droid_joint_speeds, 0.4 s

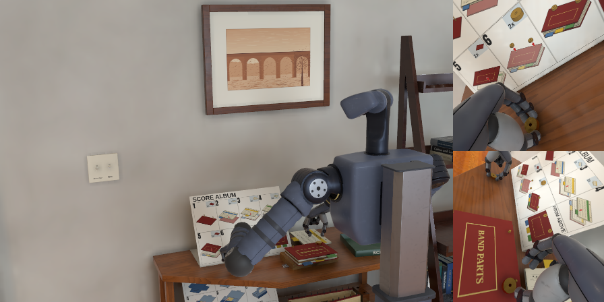R joints 55 31 -73 103 55 -57 9, 496 -7 102, 0 0 -100, 52 85 0, 37, tips 15 21 124, 24 73 125, 6 73 125, -10 40 66, -21 39 59. L joints -6 49 -12 110 24 -58 38, 465 370 15, 0 0 -100, -99 -16 0, 17, tips 15 -30 124, 24 -62 125, 6 -63 125, -10 -42 56, -22 -41 51. Torso joints 729. Base. Camera -1315 901 886, 94 -27 -20, -28 -96 -3

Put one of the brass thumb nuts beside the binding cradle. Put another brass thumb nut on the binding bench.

[0.04, 0.03, -0.03, -0.08, 0.32, 0.10, -0.48, 0.70, 0.002, 0.018, -0.003, 0.000, -0.006, -0.002, 0.000, -0.007, -0.002, 0.000, 0.000, -0.003, 0.000, 0.000, 0.000, 0.00, 0.00, 0.00, 0.00, 0.00, 0.00, 0.00, 0.97, 0.000, 0.000, 0.000, 0.000, 0.000, 0.000, 0.000, 0.000, 0.000, 0.000, 0.000, 0.000, 0.000, 0.000, 0.000, 0.000, 0.000, 0.000, 0.000]
